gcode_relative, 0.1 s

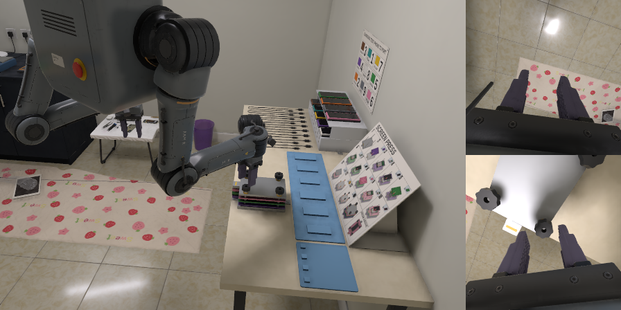R 372 -177 130, 1 0 -100, -25 -97 0, 45. L 244 292 188, 1 -1 -100, -65 76 -2, 44. Base. Camera -447 -761 828, 67 53 -52, 64 -77 3

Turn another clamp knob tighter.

T1 G91 G1 X-0.5 Y-0.1 Z0.3
